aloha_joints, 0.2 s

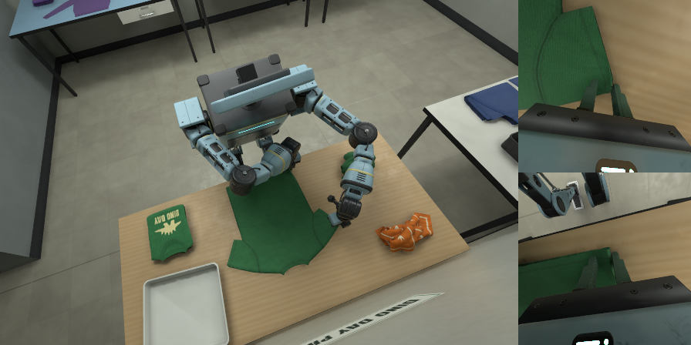R joints 113 -16 -108 104 -97 77 -58, 241 125 13, -1 -4 -100, 0 100 -4, 27. L joints 109 33 -97 74 -92 75 -139, 599 222 13, 0 -5 -100, 0 100 -5, 26. Torso joints 392. Base. Camera 821 -156 1131, -48 10 -87, 33 94 -7
[1.910, 0.577, -1.700, 1.292, -1.597, 1.306, -2.422, 0.24, 1.971, -0.284, -1.891, 1.815, -1.697, 1.340, -1.015, 0.25, 0.392, 0.000, 0.000, 0.000]

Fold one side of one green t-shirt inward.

[1.908, 0.569, -1.705, 1.286, -1.604, 1.307, -2.417, 0.15, 1.970, -0.270, -1.896, 1.830, -1.709, 1.329, -1.013, 0.16, 0.391, 0.000, 0.000, 0.000]
